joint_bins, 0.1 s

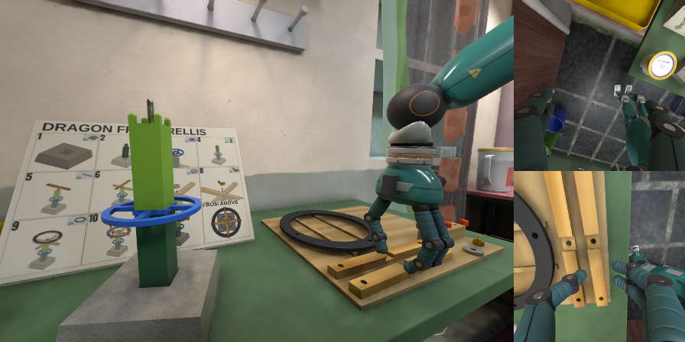R joints 50 123 -65 134 -81 53 48, 258 -434 59, 2 2 -100, -94 34 -1, 36, tips 0 -27 146, 12 26 146, -12 26 147. L joints -26 147 48 52 -49 111 -87, 443 417 428, 0 0 -100, 0 -100 0, 126, tips 0 75 145, 12 -74 147, -12 -74 147. Torso joints 471. Base. Head -40 6. Camera 178 -59 229, 76 -64 -11, -64 -76 0

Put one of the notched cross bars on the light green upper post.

127 126 128 128 125 128 128 73 128 128 128 128 128 128 128 128 128 128 128 128 128 128 128 128 255 128 128 128 128 128 128 128 128 128 128 128 128 128 128 128
